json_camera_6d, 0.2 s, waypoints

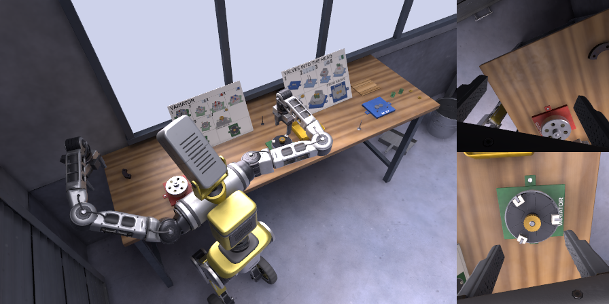R 277 -124 1635, 10 64 76, 56 60 -57, 77. L -568 107 1393, 9 64 77, 21 -77 61, 110. Base. Camera 1371, -9 -63 -77
{"right": {"position": [0.277, -0.124, 1.635], "rotation": [0.823, -0.482, 0.300, 0.559, 0.599, -0.573], "gripper": 0.077}, "left": {"position": [-0.568, 0.107, 1.393], "rotation": [-0.974, -0.101, 0.201, 0.206, -0.765, 0.610], "gripper": 0.110}, "base": [0.000, 0.000, 0.000]}

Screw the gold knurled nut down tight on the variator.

{"right": {"position": [0.274, -0.144, 1.610], "rotation": [0.823, -0.481, 0.304, 0.561, 0.601, -0.569], "gripper": 0.080}, "left": {"position": [-0.568, 0.107, 1.394], "rotation": [-0.974, -0.101, 0.202, 0.206, -0.765, 0.610], "gripper": 0.110}, "base": [0.000, 0.000, 0.000]}
